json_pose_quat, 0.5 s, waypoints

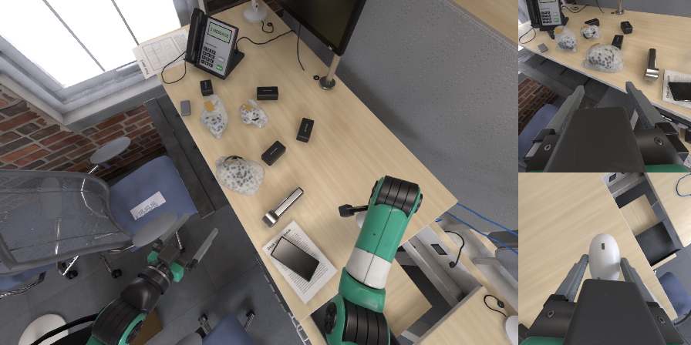R 470 -233 1181, 13 -33 -93, -93 -36 0, 61. L 244 199 1191, 84 0 -54, 0 -100 0, 80. Base. Camera 250 24 1766, 33 16 -93, 43 -90 0
{"right": {"position": [0.470, -0.233, 1.181], "rotation": [0.102, 0.812, -0.555, 0.149], "gripper": 0.061}, "left": {"position": [0.244, 0.199, 1.191], "rotation": [0.000, 0.878, 0.000, 0.479], "gripper": 0.080}, "base": [0.000, 0.000, 0.000]}

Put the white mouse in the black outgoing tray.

{"right": {"gripper": 0.052}, "left": {"position": [0.244, 0.200, 1.191]}, "base": [-0.086, -0.097, -0.001]}
